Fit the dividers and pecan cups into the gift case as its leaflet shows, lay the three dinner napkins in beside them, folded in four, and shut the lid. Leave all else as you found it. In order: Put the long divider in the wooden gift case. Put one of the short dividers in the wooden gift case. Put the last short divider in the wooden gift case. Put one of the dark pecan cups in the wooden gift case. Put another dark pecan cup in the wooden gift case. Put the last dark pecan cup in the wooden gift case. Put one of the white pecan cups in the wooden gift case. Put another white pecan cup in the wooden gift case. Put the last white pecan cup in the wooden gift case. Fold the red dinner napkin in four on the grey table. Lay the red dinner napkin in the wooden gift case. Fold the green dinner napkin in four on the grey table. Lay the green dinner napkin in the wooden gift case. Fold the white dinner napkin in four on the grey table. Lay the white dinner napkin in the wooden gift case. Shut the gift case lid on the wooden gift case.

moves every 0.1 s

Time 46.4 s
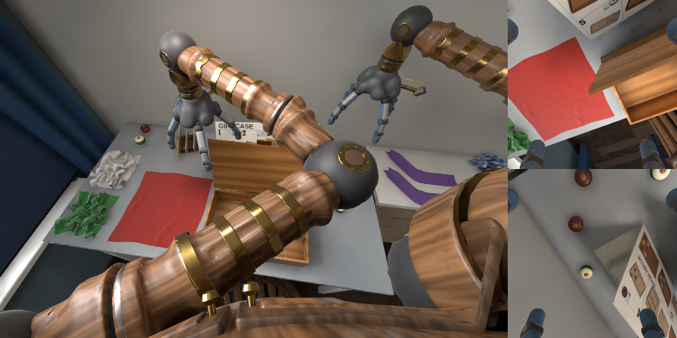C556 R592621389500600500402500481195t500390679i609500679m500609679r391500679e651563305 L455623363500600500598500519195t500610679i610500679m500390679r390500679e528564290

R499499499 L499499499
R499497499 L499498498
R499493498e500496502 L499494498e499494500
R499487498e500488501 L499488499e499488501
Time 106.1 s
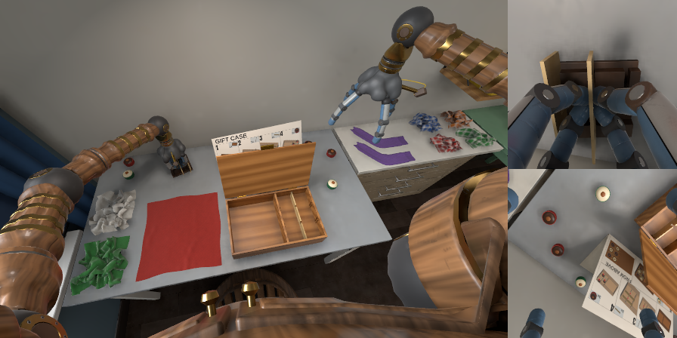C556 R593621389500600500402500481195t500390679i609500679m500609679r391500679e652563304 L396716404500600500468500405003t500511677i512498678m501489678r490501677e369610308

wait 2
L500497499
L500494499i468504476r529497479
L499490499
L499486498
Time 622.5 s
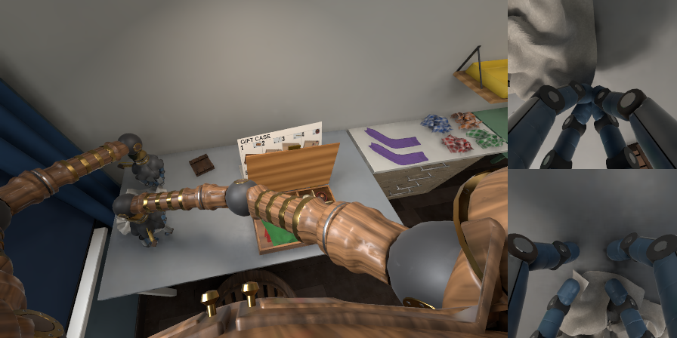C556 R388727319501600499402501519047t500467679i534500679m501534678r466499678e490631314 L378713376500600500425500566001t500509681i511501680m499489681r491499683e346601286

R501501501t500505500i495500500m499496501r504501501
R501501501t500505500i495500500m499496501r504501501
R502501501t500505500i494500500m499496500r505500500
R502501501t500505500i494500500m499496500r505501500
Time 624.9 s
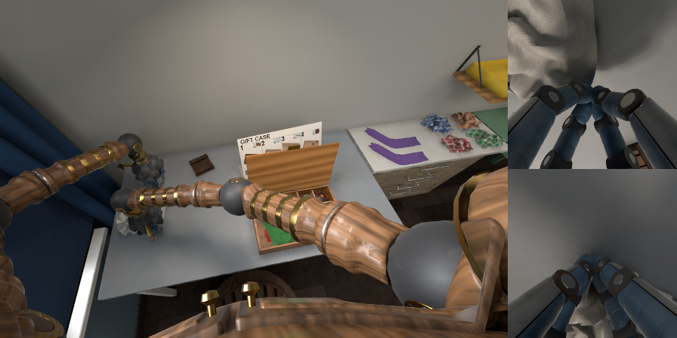C556 R386726322501600498402501519000t500491683i509501683m500510680r488497677e486628313 L378713377500600500425500566001t500509681i511501680m499489681r491499683e346601286

hold
R502504500
R502502500
R502498500
R502494499501500500500i470499482
R502489499e499494505
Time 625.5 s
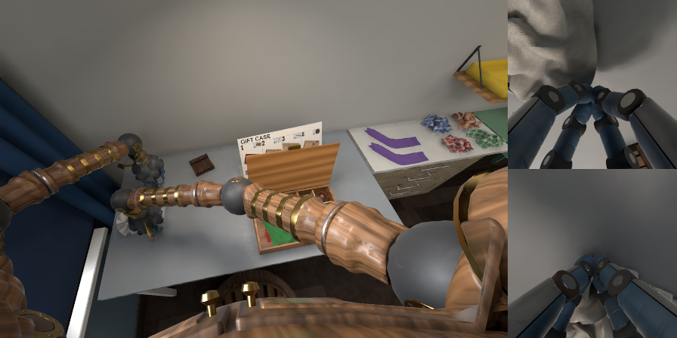C556 R386725322501600499402501519000t500492683i510501684m500510680r488497677e487628313 L378713376500600500425500566001t500509681i511501680m499489681r491499683e346601286

R502485499501500500500m500476484
R501485499
R502487499
R501486499
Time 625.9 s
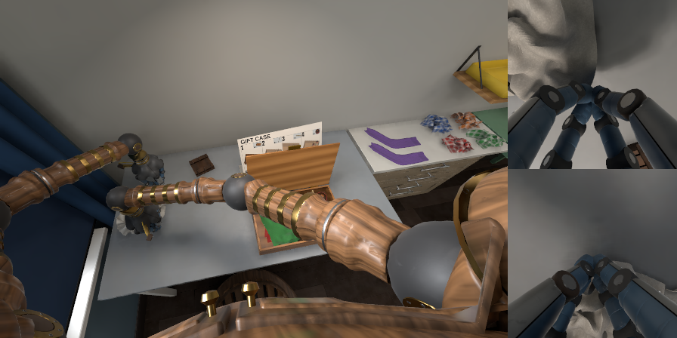C556 R386720322501600500402501519000t500492683i510501684m500511680r488498677e488627316 L378713376500600500425500566001t500509681i511501680m499489681r491499683e346601285

R501486499501500500500
R501488499
R502490499
R502492499
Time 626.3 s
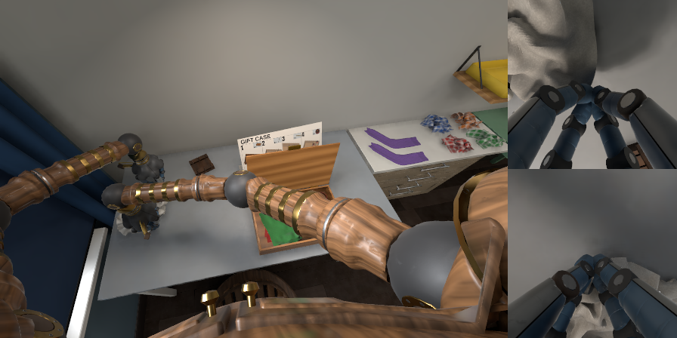C556 R386714322501600501402501519000t500492683i510501684m500511680r488498677e489626318 L378713376500600500425500566001t500509681i511501680m499489681r491499683e346601285

R501495499
hold
hold
hold
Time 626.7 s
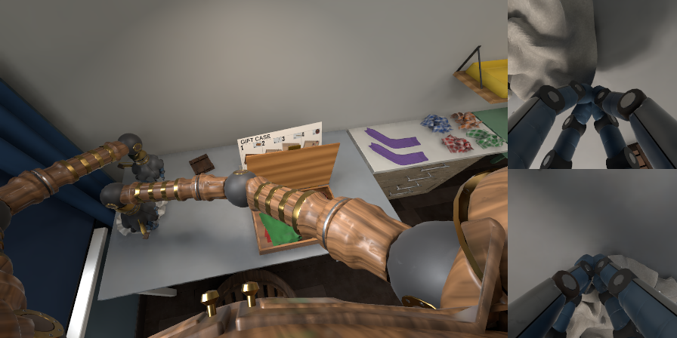C556 R386713322501600500402501519000t500492683i510501684m500511680r488498677e489626318 L378713376500600500425500566001t500509681i511501680m499489681r491499683e346601285

R502499499500500501500
hold
hold
R501495499e496493499 L501495499e501495504
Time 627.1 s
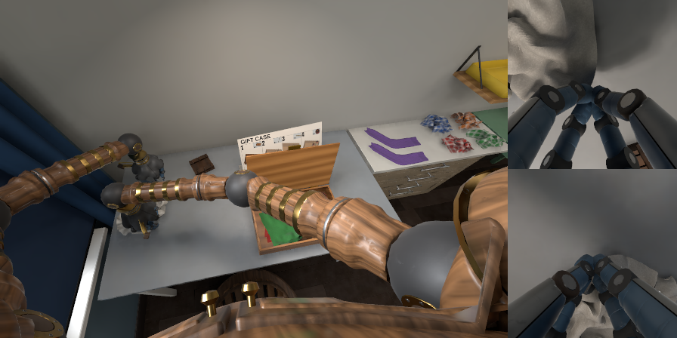C556 R386713322500600500402500519000t500492683i510501684m500511680r488498677e490627318 L378713376500600500425500566001t500509681i511501680m499489681r491499683e346601285

R501489499e496487499 L501489499e501489504
R501483500e496481499 L501482499e502485503
R502478499e496478499 L502477499e502482502
R502472499e497476500 L502473499e501478502
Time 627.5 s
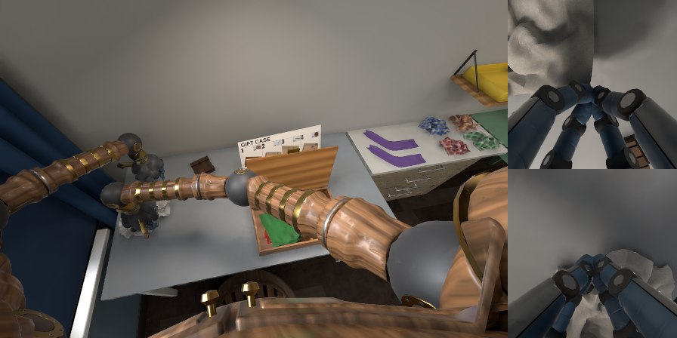C556 R386712322500600500402500519000t500492683i510501684m500511680r488498677e490626319 L379712376500600500425500566001t500509681i511501680m499489681r491499683e346600286

R501473499e496476499 L501474499e501479502
R501478499e495477498 L501478499e502481502
R501479499e496477498 L501479499e502481502
R502478500e496477499 L501478500e502481502
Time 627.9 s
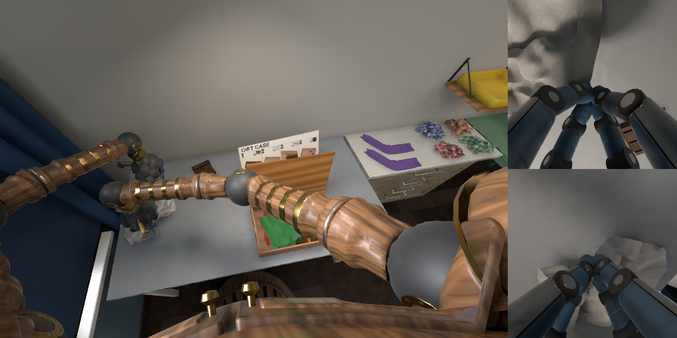C556 R386711322500600500402500519000t500492683i510501684m500511680r488498677e490626319 L379711376500600500425500566001t500509681i511501680m499489681r491499683e345599286

R502479499e496477499 L501479500e502482502
R502479499e496478498 L501479499e502482502
R501478499e496477498 L501478499e502481502
R501478499e496477498 L501478499e502481502
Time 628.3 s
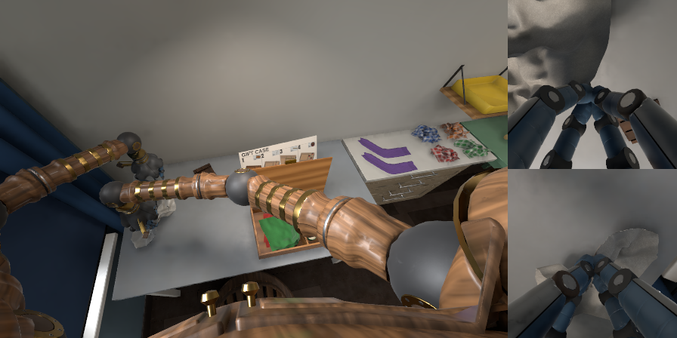C556 R386711322500600500402500519000t500492683i510501684m500511680r488498677e490626319 L379711376500600500425500566001t500509681i511501680m499489681r491499683e346599285

R502479499e496477498 L502479499e502481502
R502481499e496477497 L502481499e503482503
R502486499e495479496 L501485499e504485503
R502492499 L501492499e503492503
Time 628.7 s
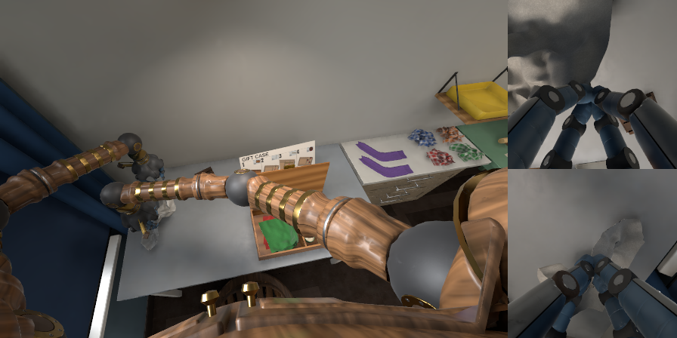C556 R386713322500600500402500519000t500492683i510501684m500511680r488498677e490626319 L379713376500600500425500566001t500509681i511501680m499489681r491499683e346600286

hold
R501499499
hold
hold
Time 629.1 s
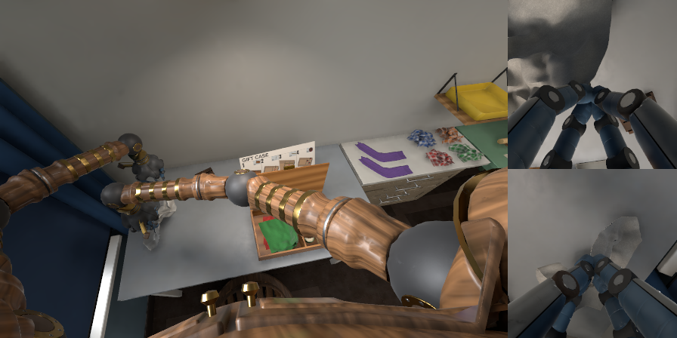C556 R386713322500600500402500519000t500492683i510501684m500511680r488498677e490626318 L379713376500600500425500566001t500509681i511501680m499489681r491499683e346600286

hold
hold
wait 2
Le504512497
Le506522492
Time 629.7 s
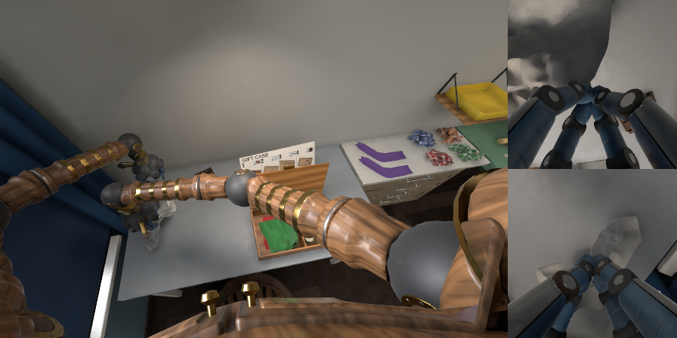C556 R386713322500600500402500519000t500492683i510501684m500511680r488498677e490626318 L379713376500600500425500566001t500509681i511501680m499489681r491499683e346602285

Le507525491
Le508526491
Le510526492
Le511525493
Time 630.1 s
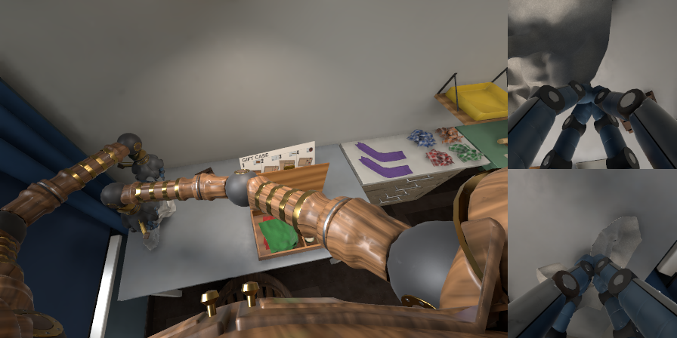C556 R386713322500600500402500519000t500492683i510501684m500511680r488498677e490626319 L379713376501600500425500566001t500509681i511501680m499489681r491499683e349613280

Le512524494
Le513523494
Le510516497
hold
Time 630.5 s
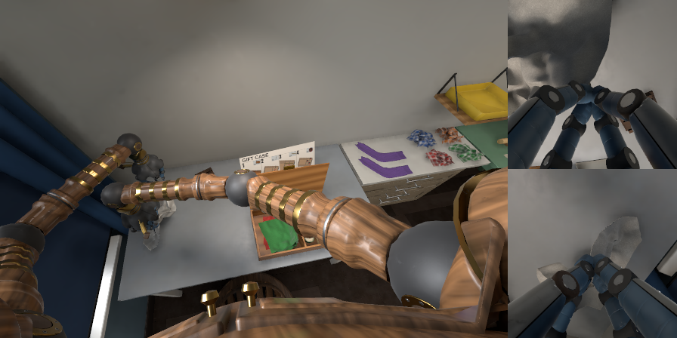C556 R386713322500600500402500519000t500492683i510501684m500511680r488498677e490626319 L378713376501600500425500566001t500509681i511501680m499489681r491499683e353622276

hold
hold
hold
R503498499 L502498499
R504498499500499500500 L501497498500499500500
